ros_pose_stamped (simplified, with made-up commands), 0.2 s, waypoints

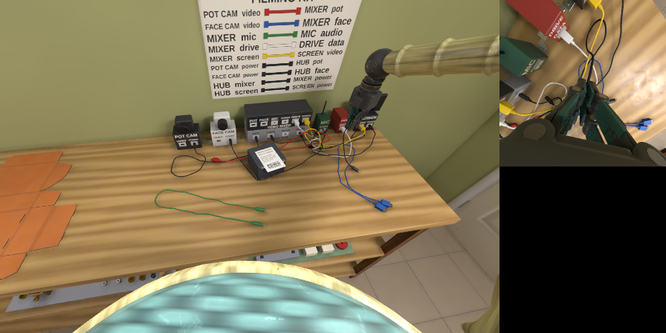R 818 -376 143, 0 0 -100, -80 -59 -1, 3. Base. Head 3 48. Camera 129 3 634, 67 3 -75, 5 -100 0
pose: {position: {x: 0.8181, y: -0.3757, z: 0.1431}, orientation: {x: -0.893, y: 0.450, z: -0.001, w: 0.003}}
gripper: {position: 0.0026}
base: {forward: 0.0000, left: 0.0000, turn_left: 0.000}
head: {pan: 0.051, tilt: 0.841}

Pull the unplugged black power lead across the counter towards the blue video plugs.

pose: {position: {x: 0.8213, y: -0.3923, z: 0.1846}, orientation: {x: -0.904, y: 0.427, z: -0.003, w: -0.001}}
gripper: {position: 0.0003}
